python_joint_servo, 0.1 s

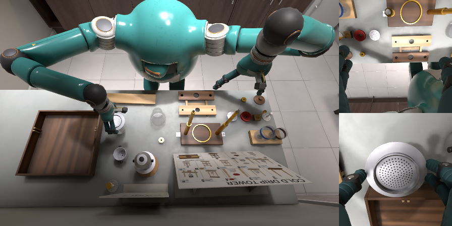R joints 105 77 -72 131 96 -86 70, 395 -191 102, 1 -1 -100, 99 13 1, 86, tips 0 -52 145, 12 51 147, -12 52 147. L joints 122 98 -49 121 -50 115 -26, 328 293 339, 0 0 -100, 0 -100 0, 126, tips 0 75 145, 12 -74 147, -12 -74 147. Torso joints 393. Base. Camera 655 71 812, -41 -1 -91, -7 100 2
right.servo_j([1.833, 1.347, -1.260, 2.278, 1.670, -1.495, 1.225])
right.gripper.move(0.086)
right.move_thumb(0.000, -0.052, 0.145)
right.move_index(0.012, 0.051, 0.147)
right.move_middle(-0.012, 0.052, 0.147)
left.servo_j([2.135, 1.713, -0.864, 2.115, -0.870, 2.008, -0.454])
left.gripper.move(0.126)
left.move_thumb(0.000, 0.075, 0.145)
left.move_index(0.012, -0.074, 0.147)
left.move_middle(-0.012, -0.074, 0.147)
torso.move(0.393)
base.move(0.000, 0.000, 0.000)

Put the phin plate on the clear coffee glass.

right.servo_j([1.824, 1.344, -1.265, 2.279, 1.658, -1.489, 1.227])
right.gripper.move(0.071)
right.move_thumb(0.000, -0.046, 0.146)
right.move_index(0.012, 0.047, 0.147)
right.move_middle(-0.012, 0.046, 0.147)
